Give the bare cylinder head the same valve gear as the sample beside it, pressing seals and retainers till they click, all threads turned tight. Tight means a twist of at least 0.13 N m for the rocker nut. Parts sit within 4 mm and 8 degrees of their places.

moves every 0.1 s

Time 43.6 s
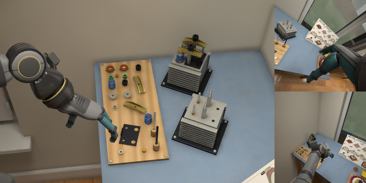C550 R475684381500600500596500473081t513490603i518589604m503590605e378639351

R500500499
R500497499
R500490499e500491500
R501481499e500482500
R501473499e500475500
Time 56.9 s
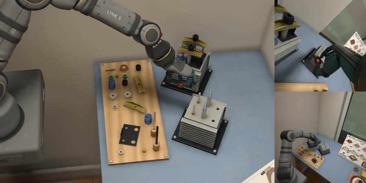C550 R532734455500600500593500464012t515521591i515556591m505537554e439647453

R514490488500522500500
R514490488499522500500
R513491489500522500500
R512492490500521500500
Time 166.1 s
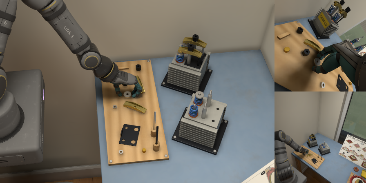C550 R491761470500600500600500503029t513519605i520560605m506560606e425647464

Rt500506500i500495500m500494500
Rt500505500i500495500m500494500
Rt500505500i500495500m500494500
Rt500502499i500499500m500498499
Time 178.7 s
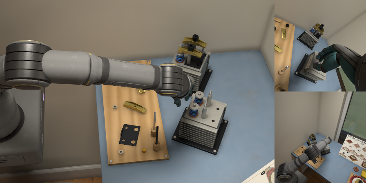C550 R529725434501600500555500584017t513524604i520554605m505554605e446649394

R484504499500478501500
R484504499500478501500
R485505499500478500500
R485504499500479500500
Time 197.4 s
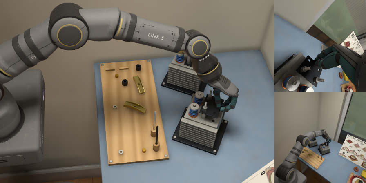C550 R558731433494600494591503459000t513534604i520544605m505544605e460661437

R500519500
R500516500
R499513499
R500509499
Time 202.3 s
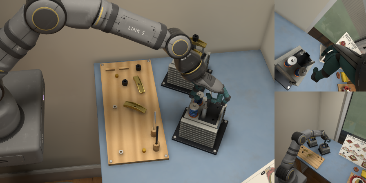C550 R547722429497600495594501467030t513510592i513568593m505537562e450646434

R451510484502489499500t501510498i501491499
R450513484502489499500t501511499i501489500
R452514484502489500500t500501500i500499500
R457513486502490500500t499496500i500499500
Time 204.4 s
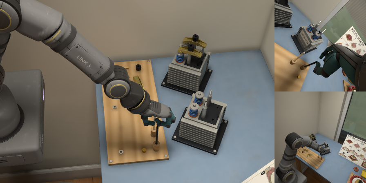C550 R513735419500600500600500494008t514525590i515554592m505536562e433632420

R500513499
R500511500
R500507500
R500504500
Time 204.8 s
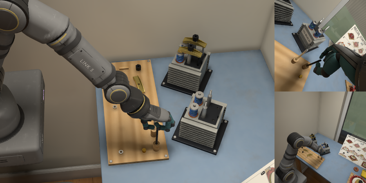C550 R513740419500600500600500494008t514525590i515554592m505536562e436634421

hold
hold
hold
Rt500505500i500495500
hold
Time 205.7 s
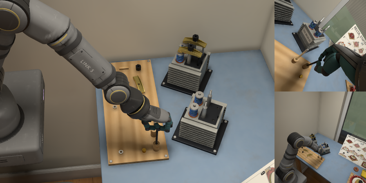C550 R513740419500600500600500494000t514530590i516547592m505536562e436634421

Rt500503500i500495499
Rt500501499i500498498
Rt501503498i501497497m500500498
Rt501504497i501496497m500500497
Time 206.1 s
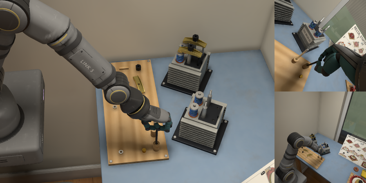C550 R513740419500600500600500494000t515530590i516545591m505537561e436634421

Rt501505498i501495498
Rm500500497
Rm500500497
hold
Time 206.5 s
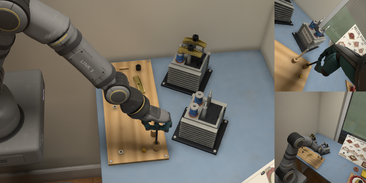C550 R513740419500600500600500494000t515531590i516545592m505537558e436634421

Rm500500497
hold
R500497499
R500493499m500500498
R500486499
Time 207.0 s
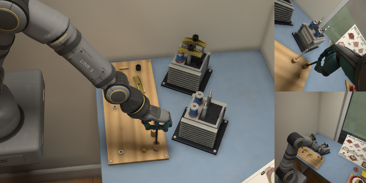C550 R513740419500600500600500494000t515531590i516545592m505537555e435634421

R500479500
R502472500500499500500m500501499
R505467501500498500500
R514465503500495500500
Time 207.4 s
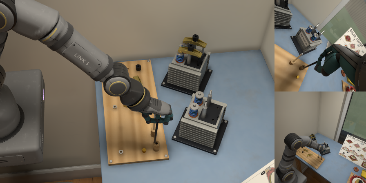C550 R514730419500600500600500495000t515531590i516545592m505537553e429631419

R527466506501490500500
R539467509501485500500
R547467510501482500500
R550467512500481500500
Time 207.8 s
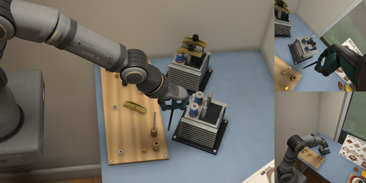C550 R525718422500600500599500511000t515531590i516545592m505538553e432633412

R550467512500481500500
R547469511500482499500e532525482
R543471509501484499500
R537475507501487499500
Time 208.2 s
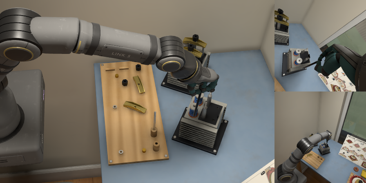C550 R542707426499600500595501533000t515531590i516545592m505538553e443641406

R531479507501488499500
R525484506500491499500
R518488504500493499500
R512492502500496500500
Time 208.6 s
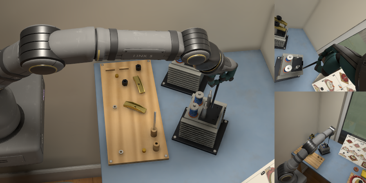C550 R552701428500600500590500544000t515531590i516545592m505538553e452649406

R506495501
Ri500496498
R501499500500500499500t500502499i500498499m500500501
Rm500500502
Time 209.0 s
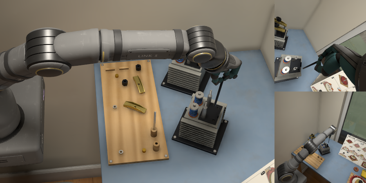C550 R554700428500600500589500546000t515531590i516545592m505538553e454651406

Rm500499503
hold
Rm500500502
hold
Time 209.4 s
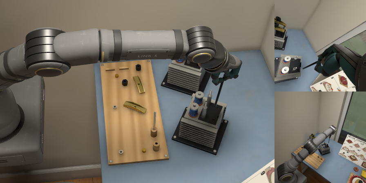C550 R554700428500600500589500546000t514531590i516545592m505537556e454651406

hold
R500506501
R501512501
R502521502
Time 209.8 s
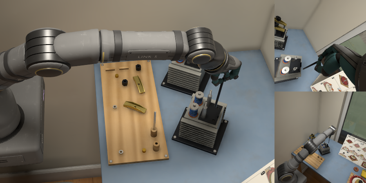C550 R554701428500600500589500546000t514531590i516545592m505537556e454652406

R503525503
R503528503
R502527502
R502523500
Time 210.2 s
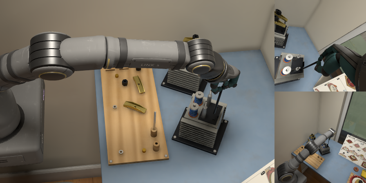C550 R555711429500600500589500546000t514531590i516545592m505537557e456654405

R501518500
R500512500
R500508500
R500504499
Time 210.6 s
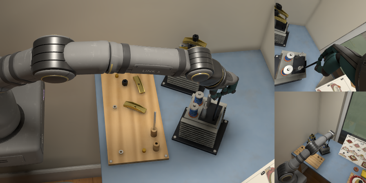C550 R555716430500600500589500546000t514531590i516545592m505537557e457655405

R500504499
R500503500
hold
R500501500
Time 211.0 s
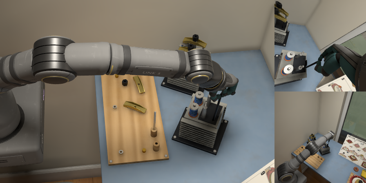C550 R555718430500600500589500546000t514531590i516545592m505537557e457656405

hold
hold
hold
R499505499
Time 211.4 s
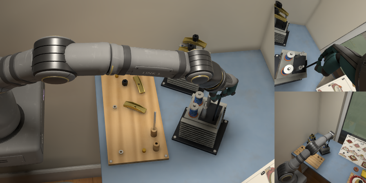C550 R555718430500600500589500546000t514531590i516545592m505537557e457656405

R498510499
R498518498
R498522498
R498526498
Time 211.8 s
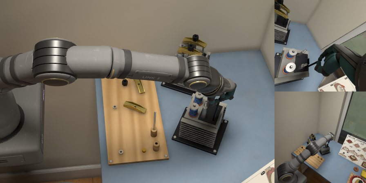C550 R555722429500600500589500546000t514531590i516545592m505537557e457657404

R497525498
R497522498
R498519498
R499514498
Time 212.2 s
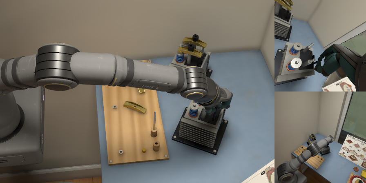C550 R554732429500600500589500546000t514530590i516545592m505537557e458659403

R499511499
hold
hold
hold
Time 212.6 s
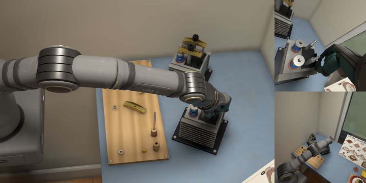C550 R554735428500600500589500546000t514530590i516545592m505537557e459660402

Rt500501499i500498499
Rt500501500i500499500
Rt500499500i500501500
Rt500499500i500502500
Rt500498500i500502500
Rt500497500i500503500
Rt500495500i499506500m500500501
Rt500497500i499506499m500499503
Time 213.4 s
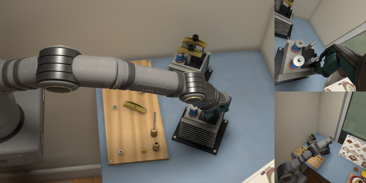C550 R554734428500600500589500546005t514526590i515550592m505537557e459660402

Rt500499500i499504499m500499504
Rm500500504
Rt501501500m500500502
Rm500500502
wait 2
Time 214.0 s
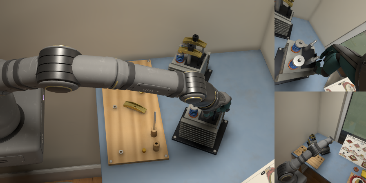C550 R554734428500600500589500546006t515526590i515553592m505536562e459660402

R500494499t500498500i500501500
R500487499
R500476500
R497470500
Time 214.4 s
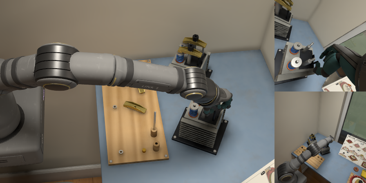C550 R554729428500600500589500546008t515525590i515554592m505536562e458659403

R487468501500503500500
R472473501500507500500
R457485503500511500500
R447498503500513501500
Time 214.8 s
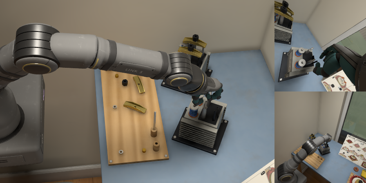C550 R543721429501600500593499537008t515524590i515554592m505536562e450647404

R444511503500513501500
R446517502500513501500
R452518502500512501500
R457516502500511501500
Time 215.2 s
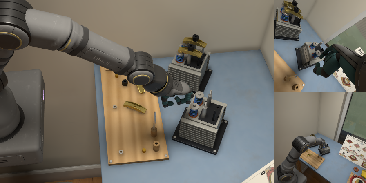C550 R526726430501600500597499524008t515524590i515554592m505536562e437636410

R464514502500509501500
R470512502500508501500
R478509501500506501500
R485506501500504500500
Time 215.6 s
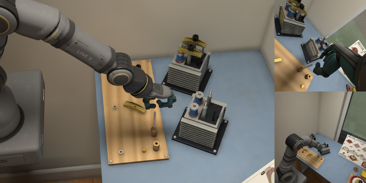C550 R514731431500600500599500513008t515524590i515554592m505536562e431632417

R491504500
R496502500500501500500
hold
hold
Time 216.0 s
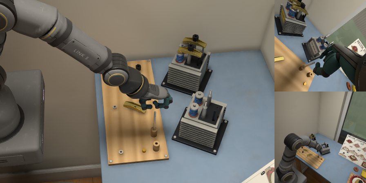C550 R512731431500600500599499512008t515524590i515554592m505536562e430631418

hold
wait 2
R500504500
R499509500
R499514500
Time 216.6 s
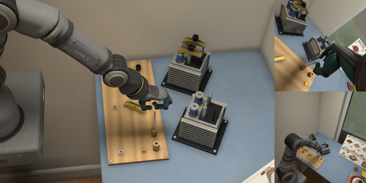C550 R512733432500600500599500512008t515524590i515554592m505536562e430631419

R500515499
R500515500
R501513499
R500510500
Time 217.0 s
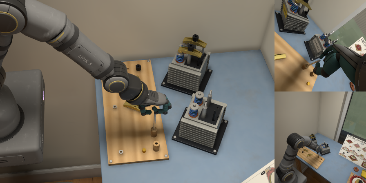C550 R512739432500600500599500512008t515524590i515554592m505536562e434633419

R501507499
hold
hold
R500500500
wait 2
Rt500505500i501495500
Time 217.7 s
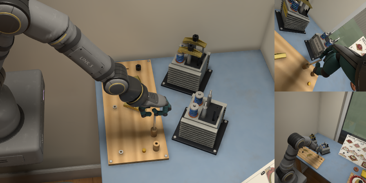C550 R512740431500600500599500512008t515524590i515554592m505536562e435634420

hold
Ri500495500
Ri500495500
Ri500495500
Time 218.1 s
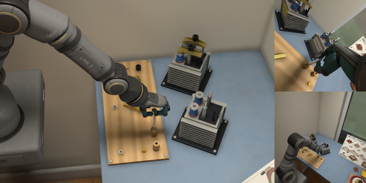C550 R512740431500600500599500512001t515529590i515549592m505536562e435634420

Rt500502500i501495500
Rt500503500i501495499
Rt500500499i500499499
Rt500502498i500498498m500500499
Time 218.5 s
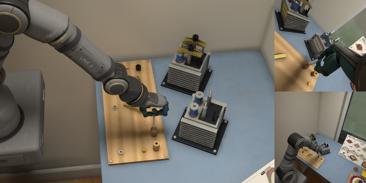C550 R512740431500600500599500512000t515530591i516545592m505536562e435634420

Rt501503497i501497497m500500497
Rt501505498i501496498
Rm500500497
Rm500500497
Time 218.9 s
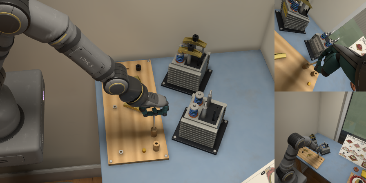C550 R512740431500600500599500512000t515530590i516545591m505536559e435634420

Ri500495498
Rm500500497
hold
R500498500m500500497
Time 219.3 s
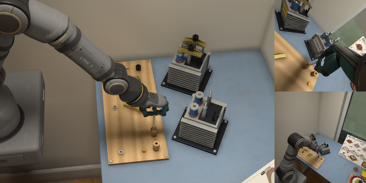C550 R512740431500600500599500512000t515530590i516545592m506536556e435634420

R500493499
R500486499
R500480499
R501474499m500501499
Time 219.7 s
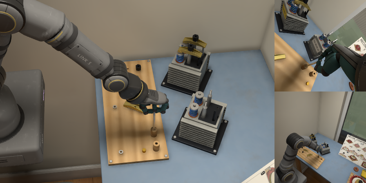C550 R512736431500600500599499512000t515530590i516545592m506536554e432632419

R503469500
R510465501500498501500
R520463503500495501500
R531462505500493500500
